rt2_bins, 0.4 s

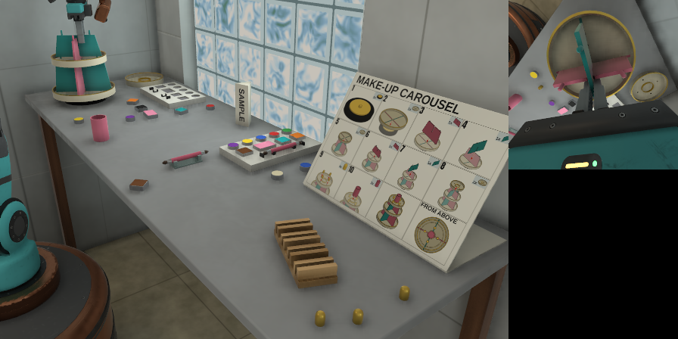R 653 304 215, 0 1 -100, 77 64 0, 5. Base. Camera -443 -1094 516, 76 48 -43, 54 -84 0

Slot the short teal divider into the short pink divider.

0 128 128 119 128 128 128 254 128 128 128
